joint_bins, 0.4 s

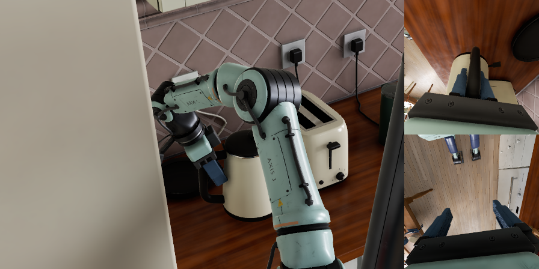R joints -36 18 12 80 -24 91 48, 297 13 1100, 0 0 -100, 0 100 0, 94. L joints 63 23 -38 83 47 76 -131, 41 652 885, 37 -12 -92, 29 96 0, 25. Torso joints 278. Camera -496 -408 1773, 36 75 -55, 87 -48 -9

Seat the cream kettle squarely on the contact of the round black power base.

128 128 128 128 128 128 128 255 129 128 128 128 129 130 127 0 128
